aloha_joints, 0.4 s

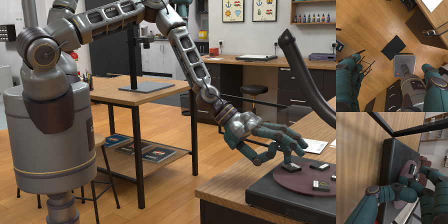R joints -29 78 -58 103 2 -23 51, 855 -409 65, 63 -41 -65, 55 -36 76, 0, tips 0 42 163, 37 104 234, 0 35 233, -37 104 234. L joints -16 15 -19 93 -16 73 92, 627 320 496, 0 0 -100, 0 -100 0, 202, tips 0 120 232, 37 -117 234, 0 -117 234, -37 -117 234. Torso joints 237. Camera 356 -1594 602, 9 96 -26, 99 -11 -4
[-0.275, 0.254, -0.324, 1.620, -0.284, 1.276, 1.614, 1.00, 0.000, 0.120, 0.232, 0.037, -0.117, 0.234, 0.000, -0.117, 0.234, -0.037, -0.117, 0.234, -0.500, 1.367, -1.007, 1.804, 0.031, -0.397, 0.887, 0.00, 0.000, 0.042, 0.163, 0.037, 0.104, 0.234, 0.000, 0.035, 0.233, -0.037, 0.104, 0.234, 0.237]

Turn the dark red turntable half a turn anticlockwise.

[-0.275, 0.256, -0.323, 1.617, -0.283, 1.277, 1.615, 1.00, 0.000, 0.120, 0.232, 0.037, -0.117, 0.234, 0.000, -0.117, 0.234, -0.037, -0.117, 0.234, -0.494, 1.360, -1.026, 1.876, 0.054, -0.383, 0.943, 0.00, 0.000, 0.042, 0.163, 0.037, 0.105, 0.234, 0.000, 0.029, 0.235, -0.037, 0.105, 0.235, 0.237]
